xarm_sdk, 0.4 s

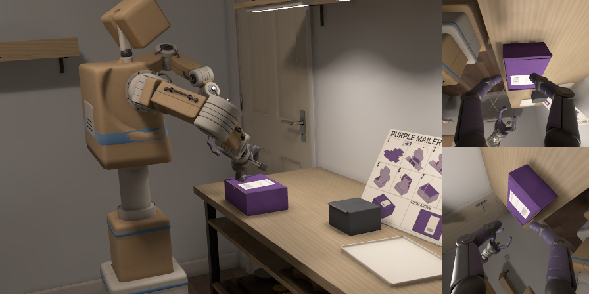R 351 -168 1019, 49 72 -49, -64 -8 -76, 50, tips 0 -33 146, 0 33 147. L 384 147 1019, 8 -45 -89, 100 2 8, 50, tips 0 33 146, 0 -33 147. Base. Camera -337 -1892 1458, 32 93 -19, 94 -34 -6
right.set_servo_cartesian([351.1, -168.2, 1019.5, -122.8, 24.9, -49.6])
right.set_gripper_position(334)
right.move_thumb(0.0, -33.2, 146.1)
right.move_index(0.0, 32.9, 146.7)
left.set_servo_cartesian([384.5, 147.4, 1019.2, 174.9, 27.0, 89.0])
left.set_gripper_position(335)
left.move_thumb(0.0, 33.3, 146.0)
left.move_index(0.0, -33.0, 146.8)
base.move(0.0, 0.0, 0.0)

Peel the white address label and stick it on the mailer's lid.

finish()
